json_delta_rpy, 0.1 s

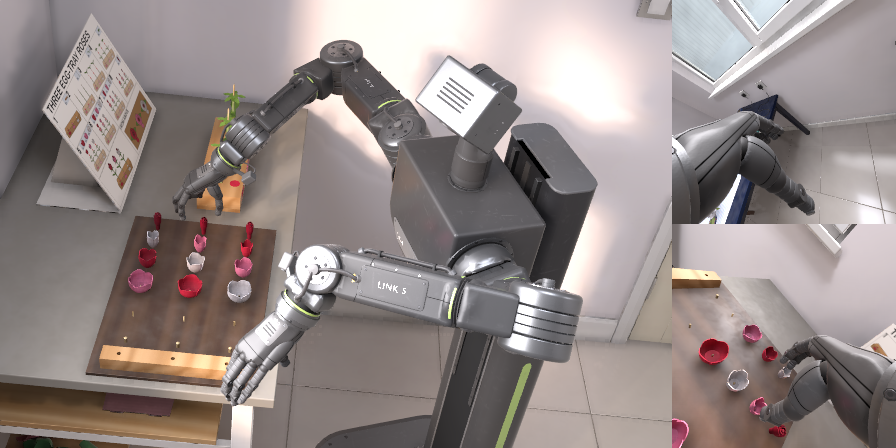R 449 -349 138, -1 3 -100, 100 -9 -1, 60, tips 12 3 105, 20 76 105, 5 76 105, -8 34 56, -18 33 50. L 484 272 353, 0 0 -100, -94 -34 0, 81, tips 13 10 103, 18 -89 104, 3 -90 105, -11 -90 102, -24 -88 86. Base. Camera 726 1116 1402, -28 -71 -65, -95 29 10

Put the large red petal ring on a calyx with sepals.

{"right": {"position": {"x": 7.9, "y": 20.2, "z": -10.1}, "rotation": {"roll": -0.4, "pitch": 0.0, "yaw": 2.7}}, "left": {"position": {"x": 0.2, "y": 0.3, "z": -0.1}}}
